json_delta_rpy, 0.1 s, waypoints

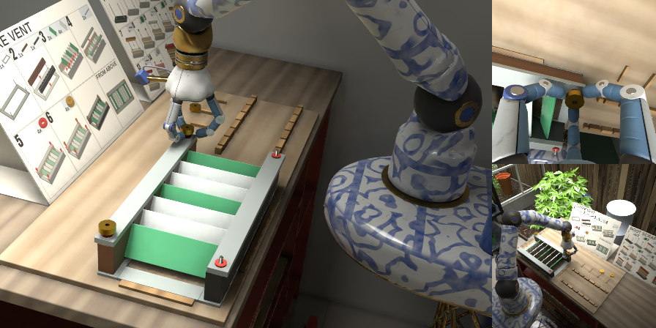R 520 14 84, 0 0 -100, -26 -97 0, 30, tips 0 -23 132, 20 11 132, -20 11 133. Camera 147 1092 707, 19 -84 -51, -96 -28 9

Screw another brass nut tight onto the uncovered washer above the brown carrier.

{"arm": {"position": {"x": 0.0, "y": 0.2, "z": 0.7}, "rotation": {"roll": 0.0, "pitch": 0.0, "yaw": 30.0}, "thumb": {"thumb_x": 0.0, "thumb_y": 0.2, "thumb_z": 0.8}, "index": {"index_x": 0.5, "index_y": 0.8, "index_z": 0.2}, "middle": {"middle_x": 0.0, "middle_y": -0.4, "middle_z": -0.1}}}
